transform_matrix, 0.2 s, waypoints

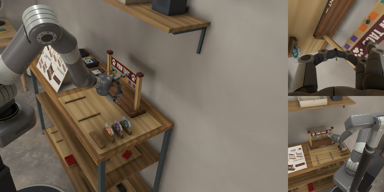R 573 -268 193, 74 -34 -57, 66 25 71, 0, tips 0 -11 157, 30 96 176, 0 9 159, -30 99 175. Base. Camera -377 -841 937, 75 33 -57, 47 -88 10
matrix: 0.099 0.661 0.744 0.573 0.904 0.252 -0.345 -0.268 -0.416 0.706 -0.573 0.193; gripper: 0.000; thumb: 0.000 -0.011 0.157; index: 0.030 0.096 0.176; middle: 0.000 0.009 0.159; ring: -0.030 0.099 0.175
base: 0.000 0.000 0.000

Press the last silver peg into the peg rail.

matrix: 0.266 0.473 0.840 0.600 0.911 0.161 -0.379 -0.264 -0.314 0.866 -0.388 0.192; thumb: 0.000 0.012 0.140; index: 0.030 0.095 0.176; middle: 0.000 -0.028 0.127
